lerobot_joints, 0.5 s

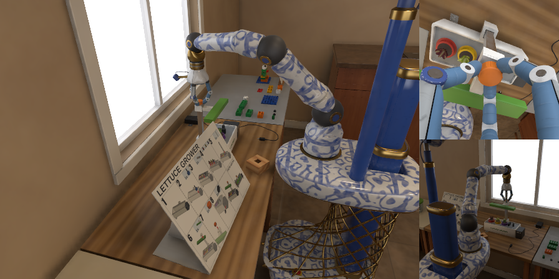R joints -31 40 -58 74 32 83 75, 580 -20 255, 0 -1 -100, -14 -99 1, 22, tips 0 -18 145, 19 8 146, -16 10 145. Torso joints 509. Base. Camera 168 1067 757, 28 -81 -52, -95 -30 -4
{"j1.pos": -31.1, "j2.pos": 40.2, "j3.pos": -57.5, "j4.pos": 73.6, "j5.pos": 32.5, "j6.pos": 83.1, "j7.pos": 75.0, "grip.pos": 16, "thumb_x.pos": 0.0, "thumb_y.pos": -18.0, "thumb_z.pos": 145.4, "index_x.pos": 18.7, "index_y.pos": 7.8, "index_z.pos": 145.7, "middle_x.pos": -15.8, "middle_y.pos": 10.3, "middle_z.pos": 145.5, "t1.pos": 509.1, "forward.pos": 0.0, "left.pos": 0.0, "turn_left.pos": 0.0}

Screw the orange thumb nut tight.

{"j1.pos": -31.9, "j2.pos": 40.9, "j3.pos": -59.8, "j4.pos": 73.4, "j5.pos": 34.0, "j6.pos": 83.8, "j7.pos": 86.5, "grip.pos": 13, "thumb_x.pos": 0.0, "thumb_y.pos": 9.6, "thumb_z.pos": 127.8, "index_x.pos": -20.6, "index_y.pos": -5.5, "index_z.pos": 116.8, "middle_x.pos": 15.2, "middle_y.pos": -13.7, "middle_z.pos": 118.5, "t1.pos": 509.3, "forward.pos": 0.0, "left.pos": -0.1, "turn_left.pos": 0.0}
